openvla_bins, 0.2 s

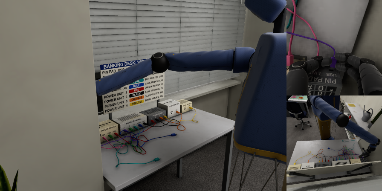R -332 307 1381, -7 96 27, -67 16 -73, 7, tips 0 -17 160, 15 10 162, -15 14 162. Camera 721, -2 -96 -29

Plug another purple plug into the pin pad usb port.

128 127 129 128 128 128 0 128 128 128 128 127 128 128 127 128
